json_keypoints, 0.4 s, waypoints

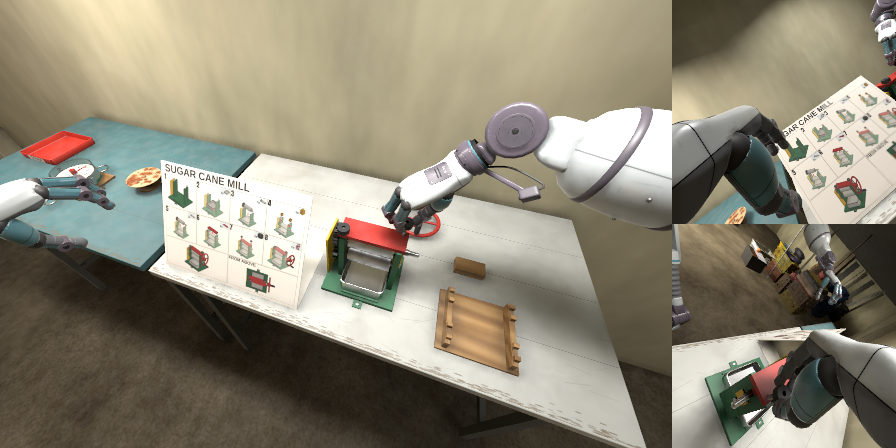R 573 -159 228, 21 7 -97, -18 98 3, 19, tips 20 35 154, 33 75 155, 9 75 154. L 539 500 263, 45 -29 -85, -72 45 -53, 71, tips 21 -12 153, 34 -104 155, 9 -104 154. Base. Head 0 48. Camera 175 0 658, 67 0 -74, 0 -100 0
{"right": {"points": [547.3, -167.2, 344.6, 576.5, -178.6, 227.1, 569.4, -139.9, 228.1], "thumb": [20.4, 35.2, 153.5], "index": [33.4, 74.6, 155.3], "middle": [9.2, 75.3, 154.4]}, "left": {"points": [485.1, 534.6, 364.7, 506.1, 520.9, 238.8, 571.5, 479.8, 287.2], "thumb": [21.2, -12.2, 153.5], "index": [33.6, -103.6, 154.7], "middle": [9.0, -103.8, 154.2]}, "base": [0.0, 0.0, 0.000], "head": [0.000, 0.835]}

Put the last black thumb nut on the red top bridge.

{"right": {"points": [548.8, -167.8, 335.0, 573.6, -171.9, 217.0, 569.1, -147.7, 217.8], "thumb": [24.7, 66.8, 142.8], "index": [30.4, 56.5, 148.4], "middle": [8.1, 60.6, 147.7]}, "left": {"points": [485.4, 534.6, 364.5, 506.2, 520.9, 238.5, 571.8, 479.8, 287.0], "thumb": [21.4, -11.7, 153.5], "index": [33.6, -104.1, 154.7], "middle": [9.0, -103.6, 154.2]}, "base": [-0.1, 0.1, 0.000]}
